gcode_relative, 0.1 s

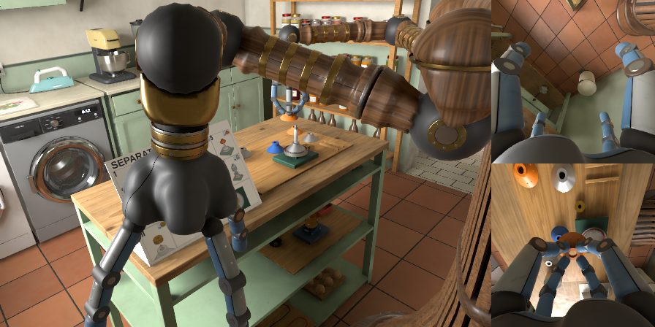R 623 -431 1015, 1 -1 -100, -32 95 -1, 25, tips 0 -23 178, 22 0 178, 1 22 178, -23 1 179. L 373 636 1157, 13 7 -99, -30 -95 -10, 195, tips 0 110 179, 110 0 179, 0 -110 179, -110 0 179. Base. Camera 119 910 1491, 42 -79 -44, -89 -45 -6

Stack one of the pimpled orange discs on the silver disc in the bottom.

T1 G91 G1 X-12.5 Y15.6 Z1.6 A0.0 B0.0 C0.0 S10.5
